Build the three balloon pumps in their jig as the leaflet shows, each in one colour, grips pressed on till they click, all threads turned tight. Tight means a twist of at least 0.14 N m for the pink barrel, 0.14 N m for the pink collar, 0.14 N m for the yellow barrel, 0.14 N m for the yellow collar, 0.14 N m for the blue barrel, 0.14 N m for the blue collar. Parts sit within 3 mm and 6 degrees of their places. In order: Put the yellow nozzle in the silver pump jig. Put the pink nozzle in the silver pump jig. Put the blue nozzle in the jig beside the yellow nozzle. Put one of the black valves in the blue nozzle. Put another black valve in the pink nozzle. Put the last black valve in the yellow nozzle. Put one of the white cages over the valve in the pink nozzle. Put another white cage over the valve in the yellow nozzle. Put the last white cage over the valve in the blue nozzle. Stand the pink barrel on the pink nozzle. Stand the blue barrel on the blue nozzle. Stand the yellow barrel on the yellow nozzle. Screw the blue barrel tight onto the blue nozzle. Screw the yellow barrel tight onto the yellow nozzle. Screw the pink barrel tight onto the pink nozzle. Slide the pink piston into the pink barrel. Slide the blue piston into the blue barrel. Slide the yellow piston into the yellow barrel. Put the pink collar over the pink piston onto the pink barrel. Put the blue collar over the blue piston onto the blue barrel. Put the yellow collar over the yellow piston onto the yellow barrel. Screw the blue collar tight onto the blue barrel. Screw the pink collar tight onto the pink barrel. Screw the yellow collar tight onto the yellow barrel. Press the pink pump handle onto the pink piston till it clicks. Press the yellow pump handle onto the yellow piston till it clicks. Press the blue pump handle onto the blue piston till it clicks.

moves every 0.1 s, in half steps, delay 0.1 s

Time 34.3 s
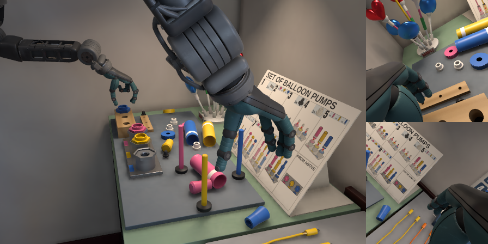C523 R526567369500600501586500551096t515488623i521606624m504606625r487607622e452450342 L438603552501600498414500449051t515486624i524420625m506421625r490459566e326543536

L465502581501466503500
L471506564502474501500
L483516540502484501500
L492524521502492501500
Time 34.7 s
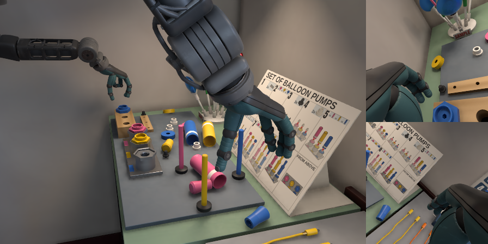C523 R526567369500600501586500551096t515488623i521606624m504606625r487607622e452450342 L432604567500600499426500433051t515486624i524420625m506421625r490459566e324543534

L499518506
hold
hold
L501500498
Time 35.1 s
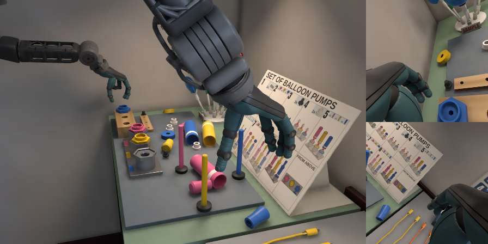C523 R526567369500600501586500551096t515488623i521606624m504606625r487607622e452450342 L431607569500600500428500430051t515486624i524420625m506421625r490459566e325544533

L511506486
L521514475e518512491
L524522474e520512487
L515528483e517510488
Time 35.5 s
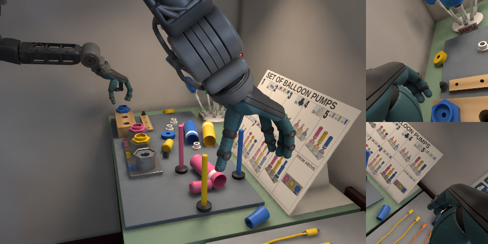C523 R526567369500600500586500551096t515488623i521606624m504606625r487607622e452450342 L433609566500600500428500430051t515486624i524420625m506421625r490459566e327545532

L506528492e510506489
L502524496e504504495
L500512500e501502498
hold
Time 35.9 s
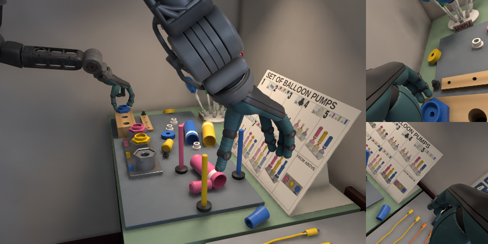C523 R526567369500600500586500551096t515488623i521606624m504606625r487607622e452450342 L435614565500600500428500430051t515486624i524420625m506421625r490459566e330547530

hold
L500500500
hold
Lt500495500i499505500m500505500
hold
Lt500495500i500505500m500505500
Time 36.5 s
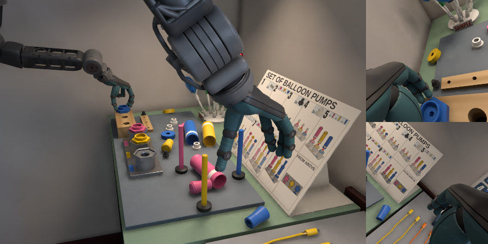C523 R526567369500600501586500551096t515488623i521606624m504606625r487607622e452450342 L435614565500600500428500430046t515484624i524423625m506424625r490459566e329547530

Lt500496500i500505500m500505500
Lt500496500i500505500m500505500
Lt500499500i500505500m500501500
Lt500501500i500505500
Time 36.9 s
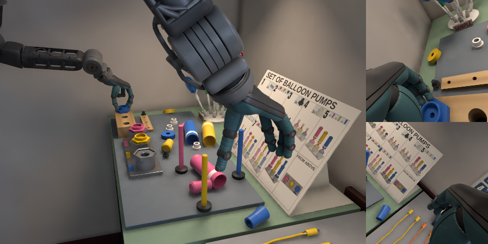C523 R526567369500600500586500551096t515488623i521606624m504606625r487607622e452450342 L435614565500600500428500430038t515481625i524429625m506427626r490459566e329547530

Lt500496500i500502500m500503499
Lt501488498i499505499m500507498r500500498
Lt502480496i499509498m499510497r500500497
L498490499t502479495i499510497m499512496
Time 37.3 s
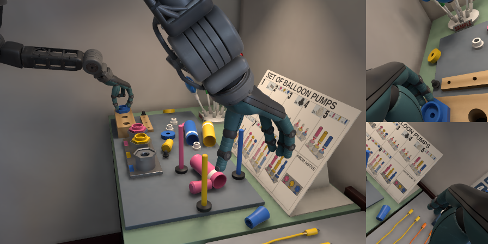C523 R526567369500600501586500551096t515488623i521606624m504606625r487607622e452450342 L435614565500600500428500430036t515480625i524430626m507427626r490459565e329547530

L498472499t502478495i499511497m499513496r500500497
L498446499r500500497
L501420498m500513496
L509408478501508498500t502482496i499509498m500512497r500499497
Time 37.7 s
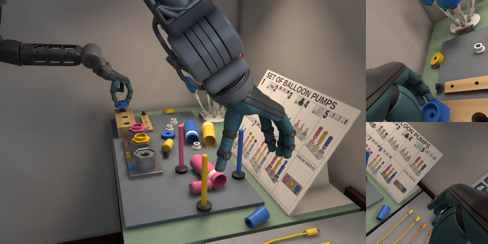C523 R526567369500600501586500551096t515488623i521606624m504606625r487607622e452450342 L435604564500600500428500430035t515479624i524430626m506427626r490459561e328546531

L521410443500518500500t502484497m500511497e497494516
L530434410500526500500t502485497i499508498m500510497r500499497e507500512
L539464388500534500500t501486497i499508498m500509497
L542490376500538500500t500492498i500505499m500505499r500499498
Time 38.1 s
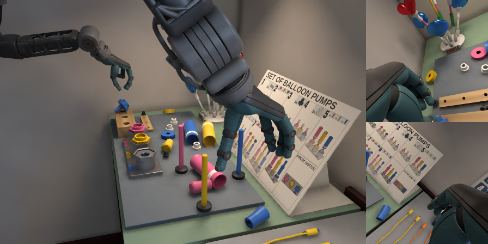C523 R526567369500600500586500551096t515488623i521606624m504606625r487607622e452450342 L440590548501600501418501443011t516464622i523438624m506437623r490458557e328545533

L542498376500538500500t499506503i501499502m500501502r500502509
L529500418500524500500t499506503i501499502m500501502
Lt499504503i501501502m500502502
Lt500498501i500505500m500504501
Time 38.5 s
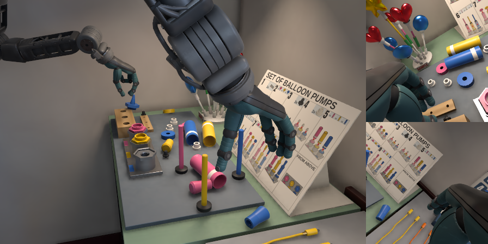C523 R527567369500600500586500551096t515488623i521606624m504606625r487607622e452450342 L446590531500600501409501459014t515467624i524438625m506439625r490460565e333548531

L499500502500500500500t500495500i500506500m500505500
L501500498t500494500i500506500m500506500
Lt500495500i500506500m500506500
Lt500496500i500505500m500505500
